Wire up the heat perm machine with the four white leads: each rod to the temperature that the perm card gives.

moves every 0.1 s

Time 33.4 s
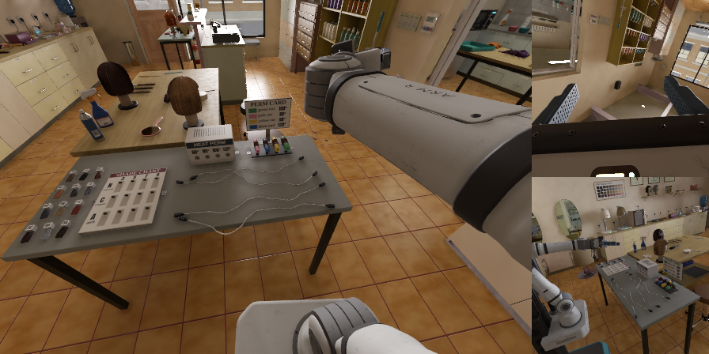C544 R546533372541509591412531537110e545524230

hold
B504500505
B513500516
B525501533
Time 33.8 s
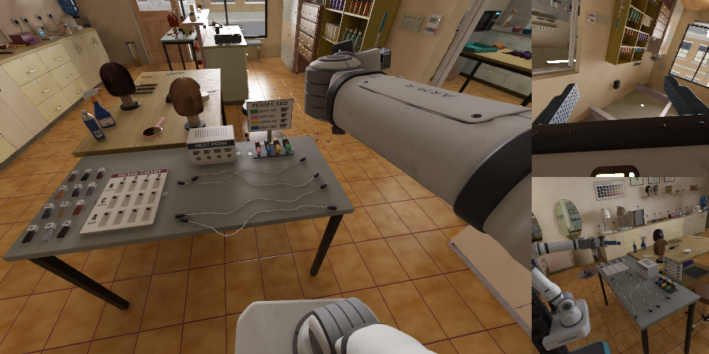C543 R546533372541509591412531537110e545524229

B536501551
R499501502 B543501564
R499500500 B546502574
B545502577
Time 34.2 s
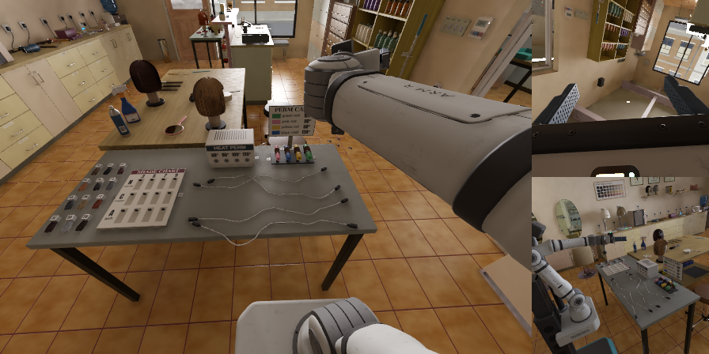C544 R545533372541509591412531537110e545524227

R499500500 B539502574
B529502564
B517503546
R500499499
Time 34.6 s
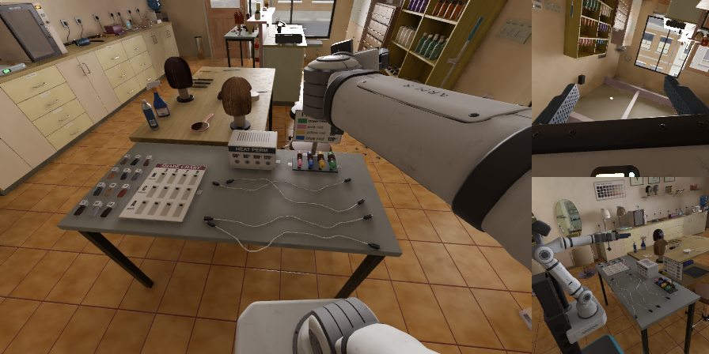C544 R545533372541509591412531537110e546524229

hold
R502499498
hold
hold
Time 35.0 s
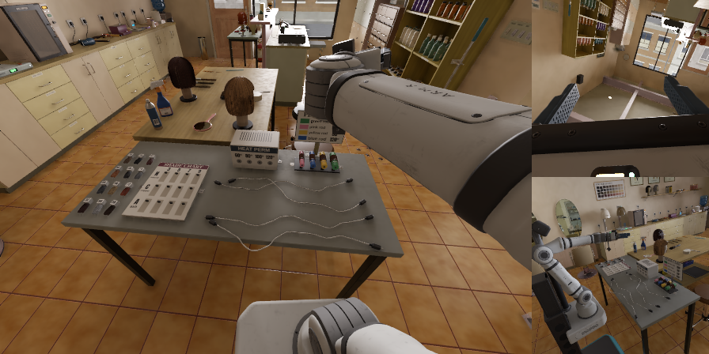C544 R546533372541509591412531537110e545524230

hold
hold
R500502500 B500500500
R500508500e500508500
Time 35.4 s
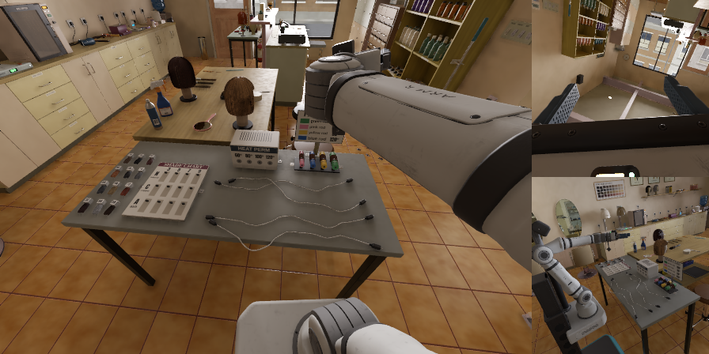C544 R546533372541509591412531537110e545524230

R500515500e500517500
R500522500e500522500
R500526500e500521500
R500525500e500520500
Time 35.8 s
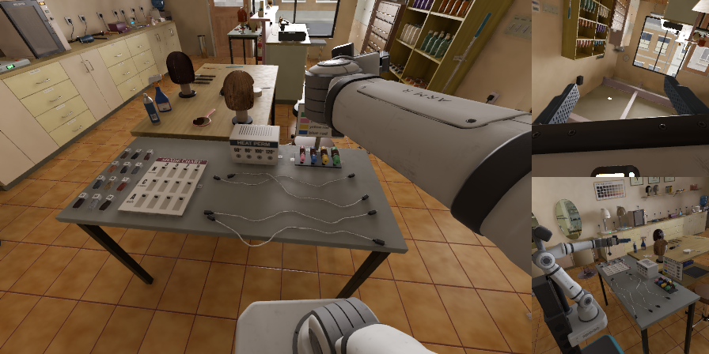C544 R546534372541509591412531537110e545523230

R500521500e500520500
R500519500e500520500
R500515500e500520500
Re500514500
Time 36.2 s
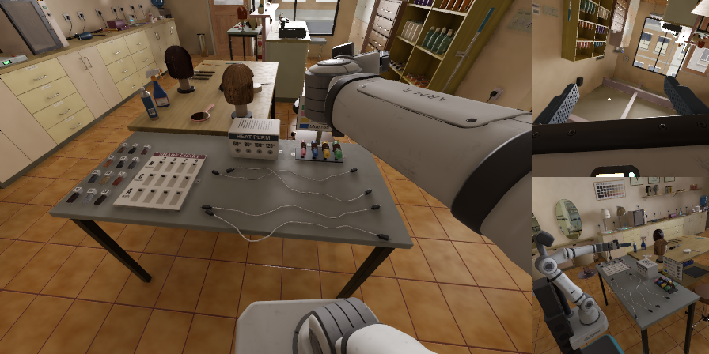C544 R546533372541509591412531537110e545523230

hold
hold
hold
hold
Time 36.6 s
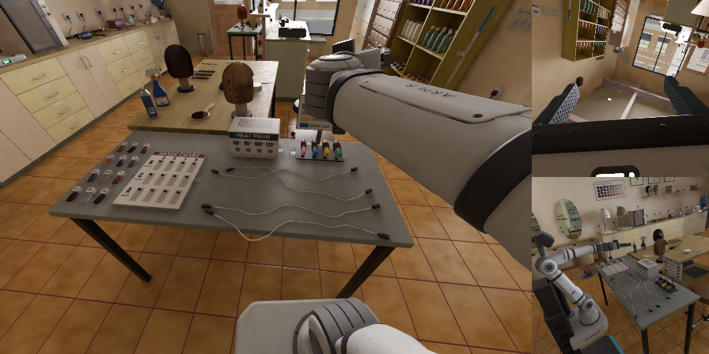C544 R546533372541509591412531537110e545524230

R497503503499501502460
R493507506497502504460
R486513512494503506460
R481518515492504509460
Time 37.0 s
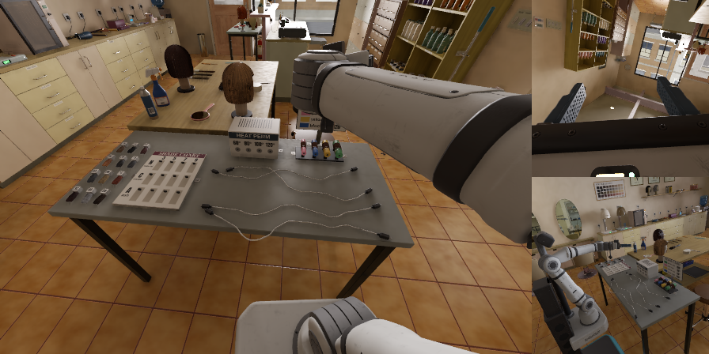C544 R541537376543517589411527538088e546522235

R477523518490506511460
R475525519489507512460
R473527520489507513460
R473527519489506513464
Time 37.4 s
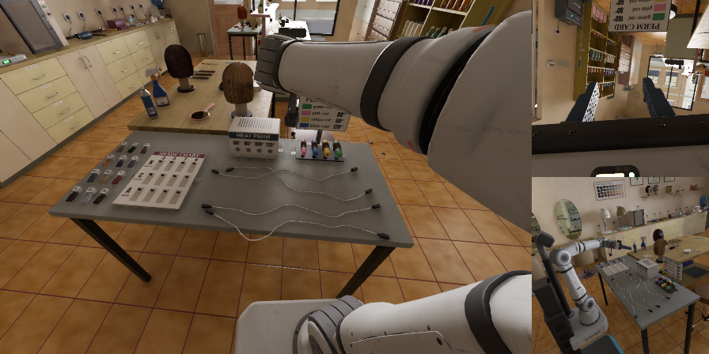C544 R531547384546539580411517543052e542518251

R474527519489506513500
R475527518489506513500
R474528518488506513500
R474528517488506513500
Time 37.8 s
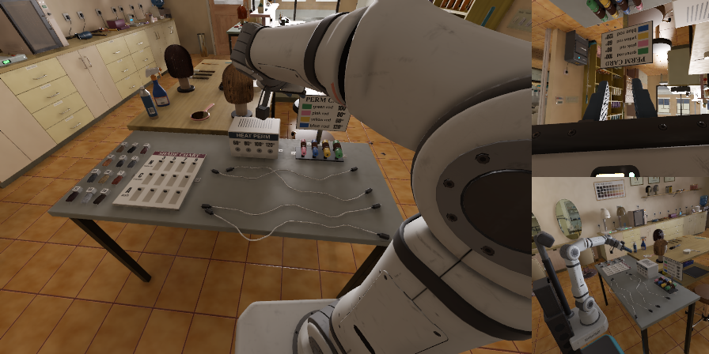C544 R519559391544560567413508549029e535517267

R474529517489507513500
R475529517489507513500
R475529517489506513500
R475529517489506513500
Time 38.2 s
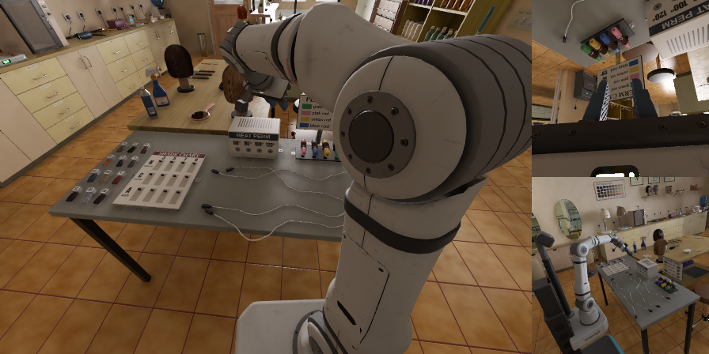C544 R508571398536578551418501557029e527519283

R474530516489506513500
R474530515489506513500
R475530515489507513500
R476530515489507513500
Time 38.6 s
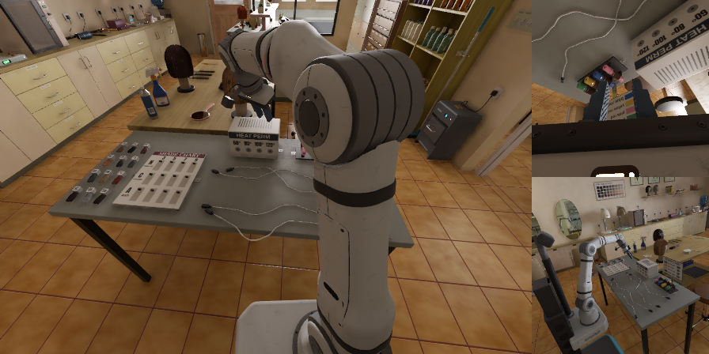C544 R498582404526590536423497564029e521524299

R476530515489506513500
R475530514489506513500
R475531514489506513500
R476531514489507513500
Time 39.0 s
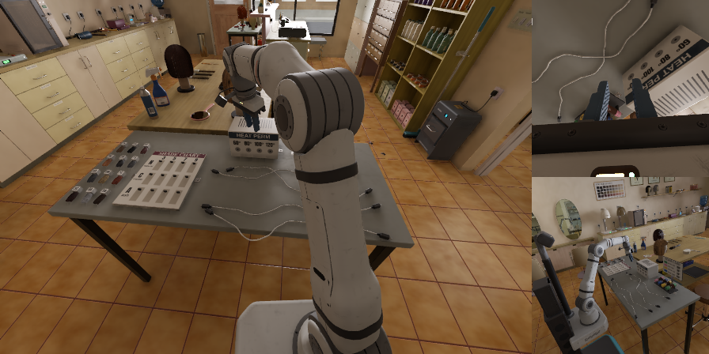C544 R486597411509598516432494573029e516532314

R477531513489507513500
R477531512489506513500
R477532512489506513500
R478532512489507513500
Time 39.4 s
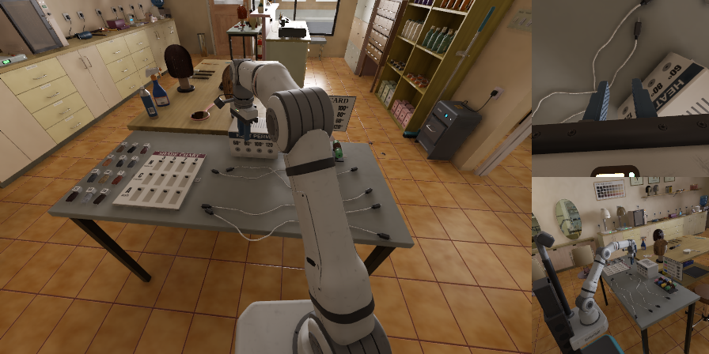C544 R476610416491600499440495580029e513543328

R479533512489507513500
R480533511489506513500
R482531510490506513500
R484527507491505511500
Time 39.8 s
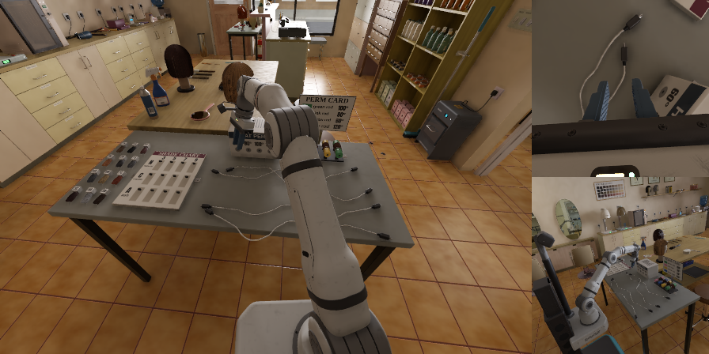C544 R468624421472595485449499586029e512557341

R489519505494504508500
R493513503496503505500
R497505501
hold
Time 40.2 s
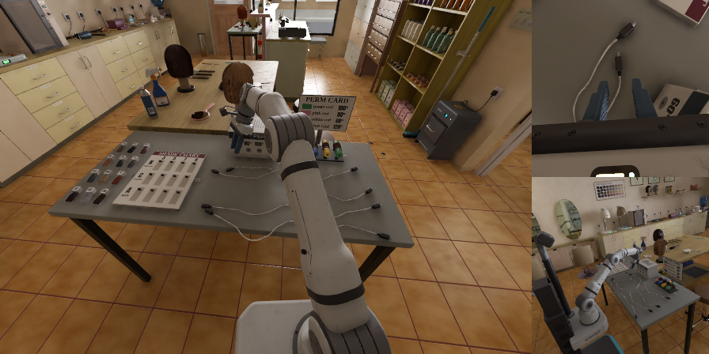C544 R465629422466592481452500588029e512563345

R500500500
hold
hold
R498503498500502500500
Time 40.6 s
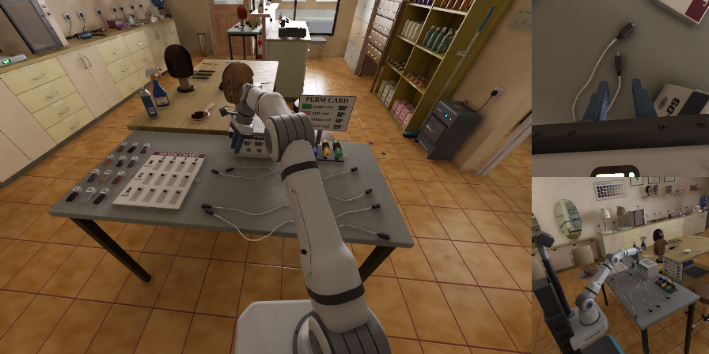C544 R465629422466592481452500588029e512563345

R496508497500504500500
R492515494500506499500
R488521492501509499500
R486524491501510499500
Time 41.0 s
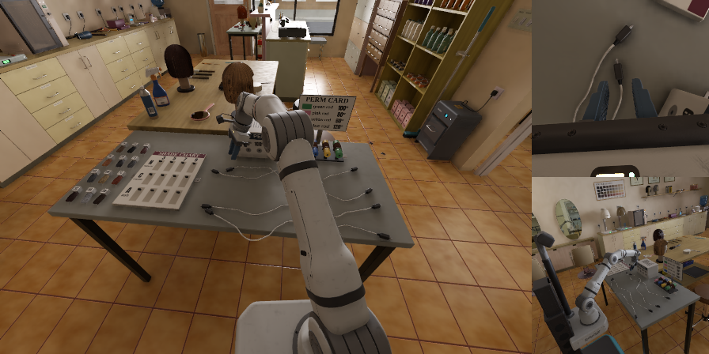C544 R461636419465593486462500592029e511560343

R487523492501510499500
R491519494500507499500
R494512496500505499500
R497505498
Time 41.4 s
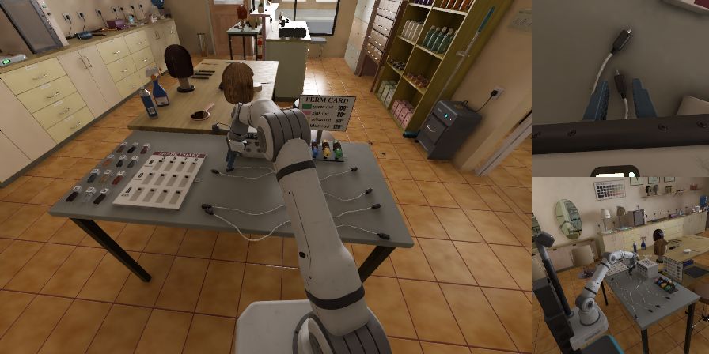C544 R458643417465593489471500596029e508559341

hold
hold
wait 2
R501504500
R501510500
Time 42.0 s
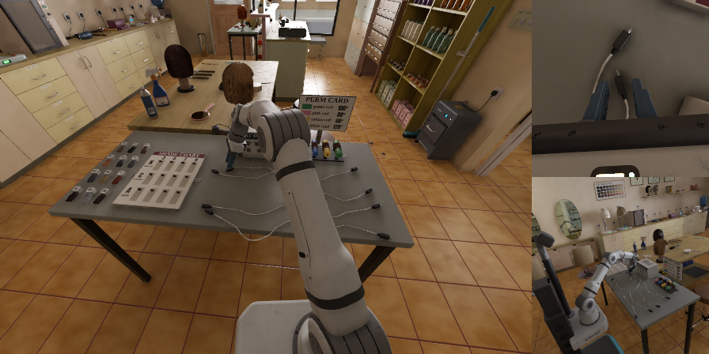C544 R458645417465593489471500596029e508559341

R501515500
R501517500
R500515499
R500510499
